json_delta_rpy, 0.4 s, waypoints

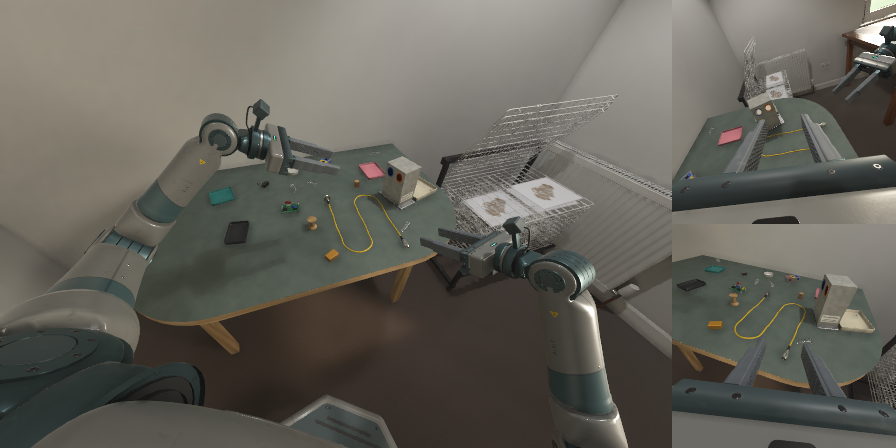R 604 -103 131, 57 67 -47, 75 -66 -3, 60. L 638 203 286, 54 -74 -41, -83 -54 -13, 58. Base. Camera 132 26 593, 67 21 -71, 30 -95 0

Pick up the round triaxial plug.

{"right": {"position": {"x": 34.5, "y": 38.1, "z": -68.7}, "rotation": {"roll": -6.5, "pitch": 3.3, "yaw": -16.7}, "grip": 0.35}, "left": {"position": {"x": 73.9, "y": -99.1, "z": 14.2}, "rotation": {"roll": 13.5, "pitch": -9.0, "yaw": -10.4}, "grip": 0.35}, "base": {"forward": -0.1, "left": 0.1, "turn_left": 0.0}}
